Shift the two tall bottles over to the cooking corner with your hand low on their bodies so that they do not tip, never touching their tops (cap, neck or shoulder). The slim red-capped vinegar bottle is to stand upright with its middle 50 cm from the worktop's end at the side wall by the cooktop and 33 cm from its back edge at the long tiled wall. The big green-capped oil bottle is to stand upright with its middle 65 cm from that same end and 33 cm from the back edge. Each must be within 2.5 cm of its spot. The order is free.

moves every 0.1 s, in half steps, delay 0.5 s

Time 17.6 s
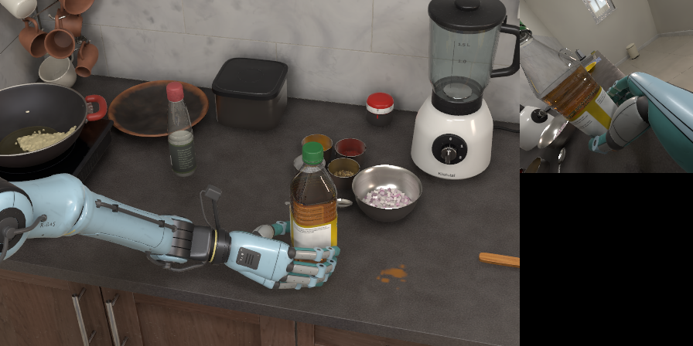C538 R512773547567537564569500427087t518504648i525609649m505609649r485610644l467611628e401683467

Rt501530498i499487500m500494499
hold
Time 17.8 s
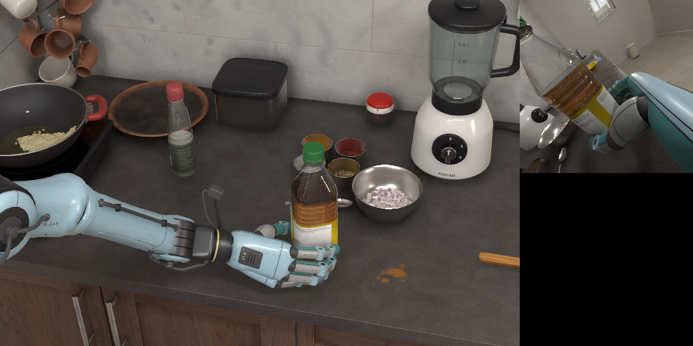C538 R512773548567537564569500427081t518506648i525606649m504603649r485603644l468607630e401684468

Rt501527497i499483499m500489499r500497500l500498500
Rl500497500
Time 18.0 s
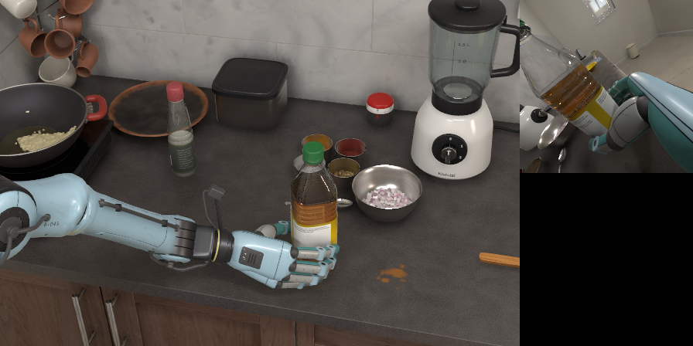C538 R512773548567537564569500427083t518503648i525605650m505602649r485600644l467602630e401684468

Ri500483499m500489499
hold
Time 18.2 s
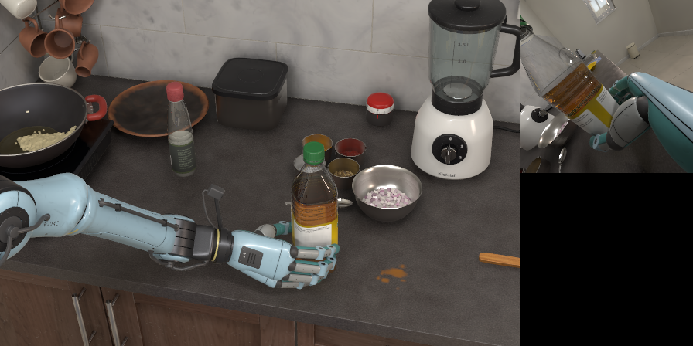C538 R512773548567537564569500427079t518508648i525606649m505604649r485601644l467603630e401684468

hold
hold
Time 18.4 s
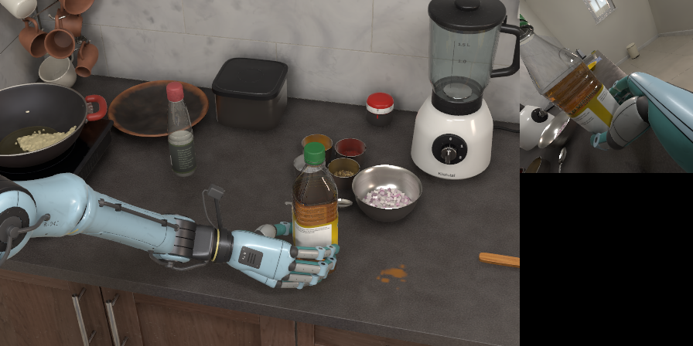C538 R512773548567537564569500427076t518510648i525605649m505604649r485601644l467603630e401684468

R500494500
R500488500
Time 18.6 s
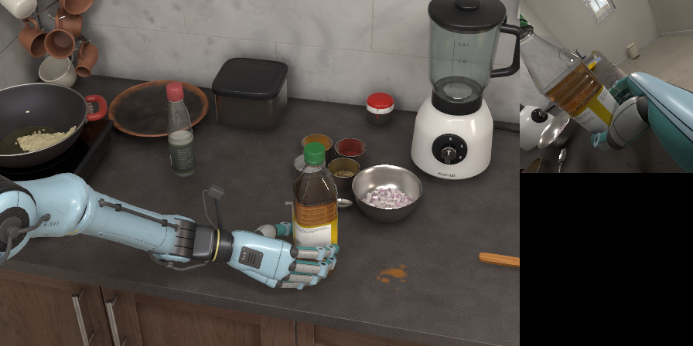C538 R512773548567537564569500427074t518511648i525604649m504602649r485598644l467600630e401684468

R500482500
R500476500
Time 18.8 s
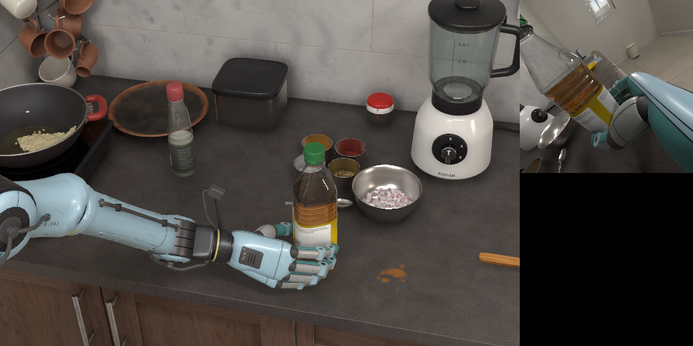C538 R512773548567537564569500427073t518511648i525603649m504602649r485598644l467600630e401684468

Rt505525498m501490499r500496500
hold
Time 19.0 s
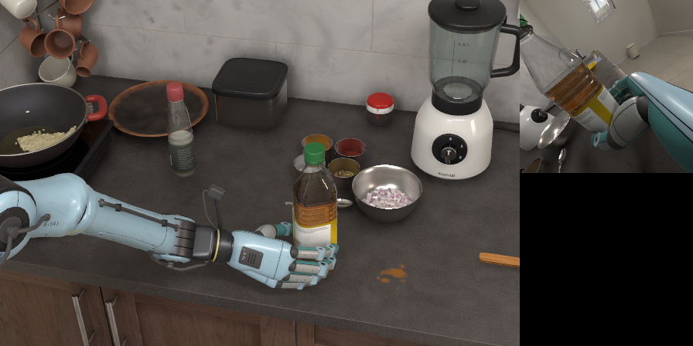C538 R512773548567537564569500427073t518512648i525603649m504602649r485598644l467600630e401684468

R499490497t507525498
hold
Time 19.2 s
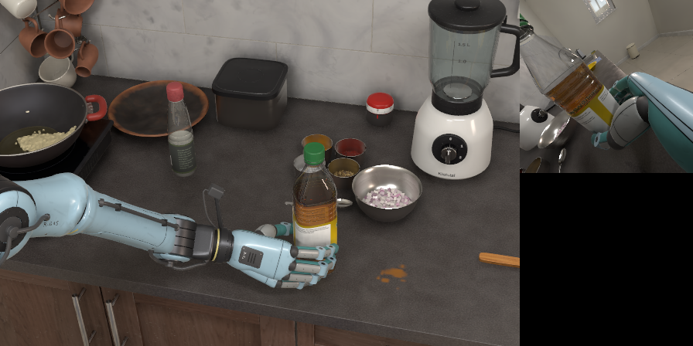C538 R512773548567538564569500427073t516512648i524603649m504602649r485598644l467600630e401684468

Rt507526497
R498494499
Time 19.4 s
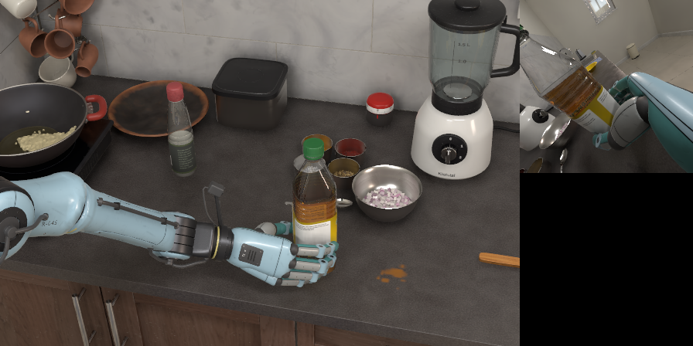C538 R512772548567538564569500427073t514512648i524603649m504602649r485599644l467600630e401683467

R493494506
R485492516500496500500r500499500
